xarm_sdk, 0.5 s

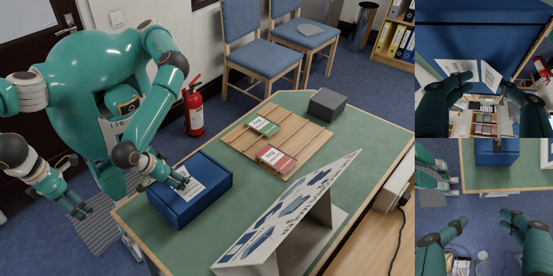R 399 -310 196, 10 26 -96, 99 -1 10, 55, tips 0 -37 145, 12 36 147, -12 36 146. L 449 -29 97, 7 57 -82, -100 7 -4, 39, tips 0 30 146, 12 -27 146, -12 -27 146. Base. Camera 971 -379 847, -53 49 -69, 70 71 -4
right.set_servo_cartesian([399.2, -309.8, 196.4, 174.0, -14.9, 91.1])
right.set_gripper_position(373)
right.move_thumb(0.0, -36.6, 145.0)
right.move_index(11.5, 35.8, 146.5)
right.move_middle(-11.5, 35.8, 146.1)
left.set_servo_cartesian([448.9, -28.9, 97.5, -177.2, 35.1, -92.4])
left.set_gripper_position(266)
left.move_thumb(0.0, 29.6, 145.8)
left.move_index(11.5, -27.1, 146.4)
left.move_middle(-11.5, -26.8, 146.5)
base.move(0.0, 0.0, 0.0)

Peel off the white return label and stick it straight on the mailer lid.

right.set_servo_cartesian([399.2, -309.6, 196.4, 174.0, -14.9, 91.1])
right.set_gripper_position(390)
right.move_thumb(0.0, -39.2, 145.0)
right.move_index(11.5, 37.9, 146.5)
right.move_middle(-11.5, 38.0, 146.1)
left.set_servo_cartesian([449.7, -28.9, 94.8, -182.6, 34.8, -95.5])
left.set_gripper_position(274)
left.move_thumb(0.0, 30.8, 145.3)
left.move_index(11.5, -29.5, 146.9)
left.move_middle(-11.5, -29.3, 146.5)
base.move(-0.1, 0.1, 0.0)
